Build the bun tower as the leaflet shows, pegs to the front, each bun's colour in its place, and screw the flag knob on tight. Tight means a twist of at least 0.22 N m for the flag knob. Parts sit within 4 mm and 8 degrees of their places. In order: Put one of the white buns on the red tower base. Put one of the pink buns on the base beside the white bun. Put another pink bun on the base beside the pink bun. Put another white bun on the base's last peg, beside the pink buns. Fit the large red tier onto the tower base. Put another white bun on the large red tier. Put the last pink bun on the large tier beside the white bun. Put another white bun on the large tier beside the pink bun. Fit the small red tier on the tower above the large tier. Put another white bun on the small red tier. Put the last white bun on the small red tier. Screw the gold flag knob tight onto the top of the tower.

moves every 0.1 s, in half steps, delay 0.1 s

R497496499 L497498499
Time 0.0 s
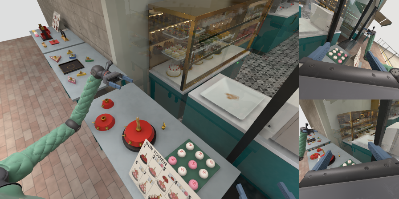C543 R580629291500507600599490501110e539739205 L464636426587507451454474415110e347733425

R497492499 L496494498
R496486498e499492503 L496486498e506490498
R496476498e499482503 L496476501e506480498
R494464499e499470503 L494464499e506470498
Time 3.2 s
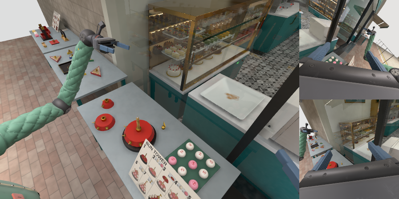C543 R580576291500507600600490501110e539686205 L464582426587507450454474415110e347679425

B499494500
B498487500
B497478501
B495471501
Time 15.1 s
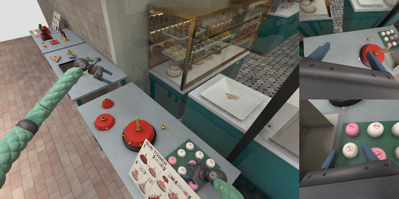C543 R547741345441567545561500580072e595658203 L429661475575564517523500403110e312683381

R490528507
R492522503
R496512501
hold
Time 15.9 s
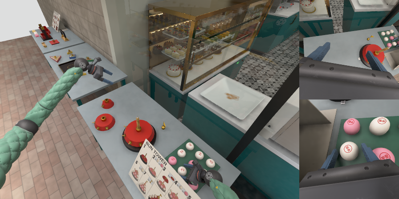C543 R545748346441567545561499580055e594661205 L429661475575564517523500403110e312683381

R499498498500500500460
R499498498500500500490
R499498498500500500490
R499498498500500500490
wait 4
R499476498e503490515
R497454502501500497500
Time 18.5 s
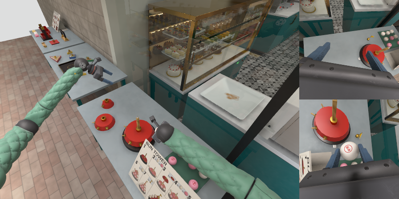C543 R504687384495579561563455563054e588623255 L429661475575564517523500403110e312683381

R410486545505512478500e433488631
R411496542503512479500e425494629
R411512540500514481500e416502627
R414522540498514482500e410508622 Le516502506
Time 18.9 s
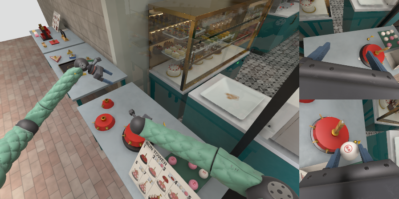C543 R484687395514577562561444557054e573620282 L429661475575564517523500403110e312682381

R414534537497512481500e402512617
R418544535495512482500
R423546539496514483500
R424560538493514483500
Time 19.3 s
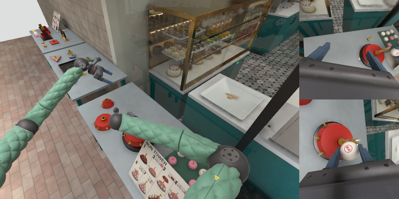C543 R466697404530576557558438553054e552623305 L429661475575564517523500403110e312682381

R432562538492512484500
R440564540492512484500
R447564540493512486500
R449564539491512487500
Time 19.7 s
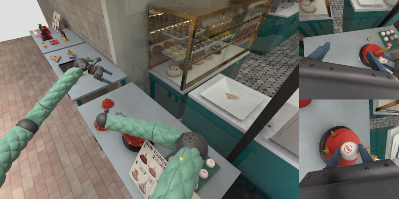C543 R452711414545575548555434551054e529631321 L429661475575564517523500403110e312682381

R456562539492512488500
R462560537493510490500
R474552529494506492500
R482544524496506493500
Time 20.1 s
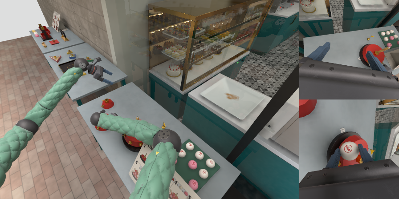C543 R444725422555574540554433551054e510640329 L429661475575564517523500403110e312682381

R488536518497504495500
R492528513498502497500
R497512507
hold
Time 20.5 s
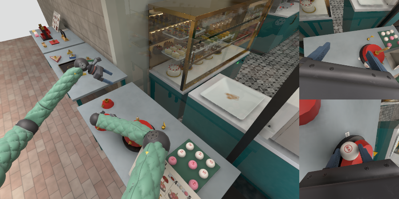C543 R442732426558573537553432551054e503645331 L429661475575564517523500403110e313682381

R501498497
hold
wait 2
R507498493
R517502489
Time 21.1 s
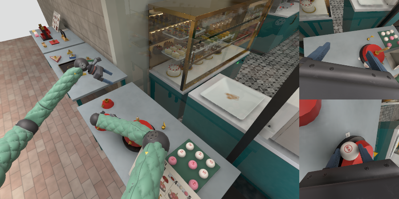C543 R442732426557573537553432551054e504645331 L429661475575564517523500403110e312682381

R524506489
R526508488
R523506487
R518506491
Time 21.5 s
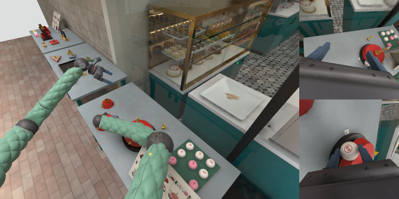C543 R447734424557573537553432551054e508645330 L429661475575564517523500403110e313682381

R510502493
hold
hold
hold
R503498498500500500510
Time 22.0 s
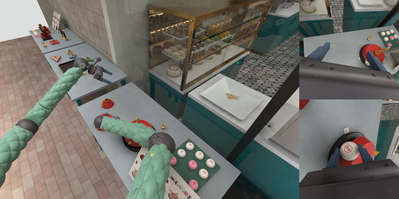C543 R448735423557573537553432551054e509646329 L429661475575564517523500403110e312682381

R503498498500500500508
hold
hold
hold
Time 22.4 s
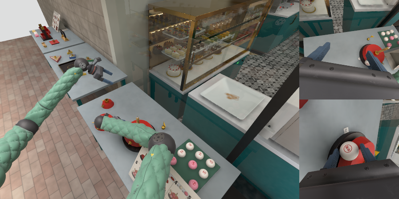C543 R449735423557573537553432551062e509646329 L429661475575564517523500403110e313682381

hold
R491486497
R481476496
R477464491501500502500
R486456486
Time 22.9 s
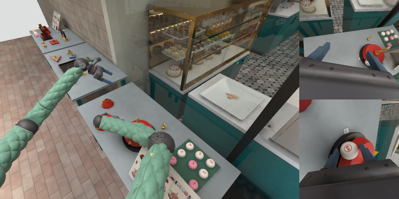C543 R446732423557573537553432551062e508644330 L429661475575564517523500403110e312682381

R497444478502498506500
R510436472501498509500
R528428462502498511500
R539422457503496512500
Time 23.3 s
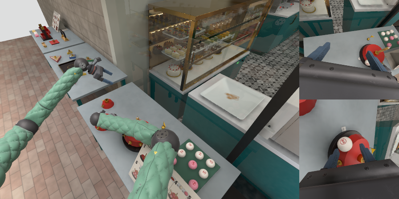C543 R446720418553575539556434551062e518636327 L429661475575564517523500403110e313682381

R550422452504494514500
R556426454503494515500
R563428454502496518500
R566430454504496517500
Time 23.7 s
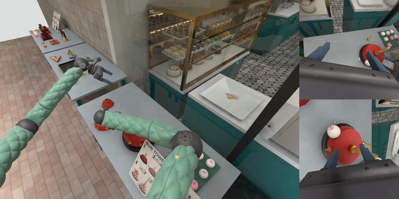C543 R457704409543579543560439552062e539627316 L429661475575564517523500403110e312682381

R568434455504494517500
R574436456502494518503e588478427
R576442455503496519500
R577446454503496519503
